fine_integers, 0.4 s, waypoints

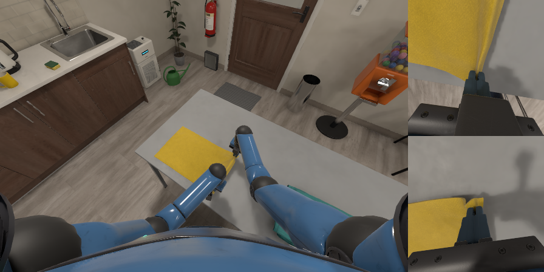R 566 -193 856, 0 1 -100, -56 -83 -1, 3. L 365 -56 855, 0 0 -100, -56 -83 0, 4. Base. Head 0 56. Camera 101 0 1740, 56 0 -83, 0 -100 0
56646,-19299,85562,-29963,9258,-1,347,36459,-5597,85489,-30010,9193,43,411,0,0,0,4,9770

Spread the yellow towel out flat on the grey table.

56228,-19906,83998,-29981,9264,8,22,36111,-6217,84029,-30040,9204,38,133,-2,10,-2,-15,9782
